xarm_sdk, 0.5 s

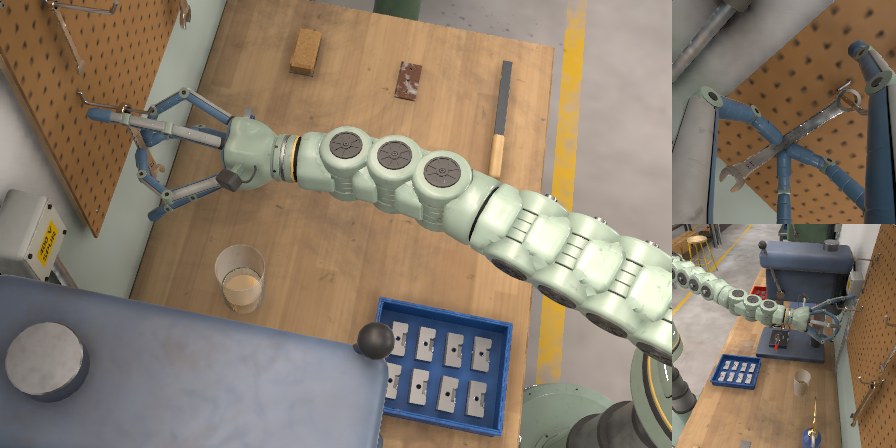R 931 -57 466, 99 3 -14, 2 -100 -4, 9, tips 0 -13 166, 109 -35 186, 5 7 165, -5 8 165, -120 -39 181. Camera 615 438 1372, 3 -44 -90, -98 -19 6
arm.set_servo_cartesian([930.5, -57.2, 465.7, -165.8, -81.5, -12.9])
arm.set_gripper_position(40)
arm.move_thumb(0.0, -13.4, 165.6)
arm.move_index(108.8, -35.4, 185.8)
arm.move_middle(5.2, 7.1, 165.2)
arm.move_ring(-5.5, 7.5, 165.0)
arm.move_little(-120.4, -39.1, 180.7)

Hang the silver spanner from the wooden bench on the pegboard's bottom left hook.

arm.set_servo_cartesian([939.5, -58.8, 463.2, -158.0, -84.7, -20.7])
arm.set_gripper_position(0)
arm.move_thumb(0.0, -8.4, 161.6)
arm.move_index(109.0, -35.0, 185.7)
arm.move_middle(6.2, 3.2, 164.0)
arm.move_ring(-6.5, 2.6, 164.3)
arm.move_little(-122.6, -40.1, 179.0)
